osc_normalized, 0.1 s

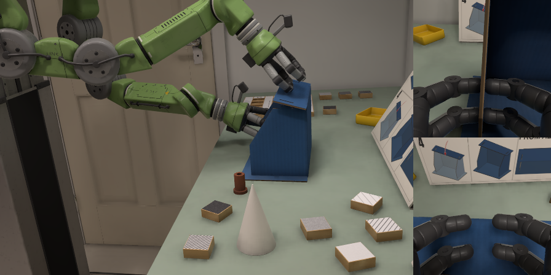R 669 -10 187, 65 0 -76, -1 -100 0, 20, tips 18 -18 130, 18 18 130, -18 18 130, -18 -18 130. L 614 91 50, 94 0 -34, 0 -100 0, 0, tips 18 9 126, 18 -6 127, -18 -7 128, -18 8 128. Base. Camera 673 -981 397, -22 92 -32, 97 20 -9

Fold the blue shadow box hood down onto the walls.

[-0.002, 0.001, -0.015, 0.000, 0.000, 0.000, 0.67, 0.000, 0.000, 0.000, 0.000, 0.000, 0.000, 0.000, 0.000, 0.000, 0.000, 0.000, 0.000, 0.000, 0.000, 0.000, 0.000, 0.000, 0.000, 1.00, 0.000, 0.000, 0.000, 0.000, 0.000, 0.000, 0.000, 0.000, 0.000, 0.000, 0.000, 0.000, 0.000, 0.000, 0.000]
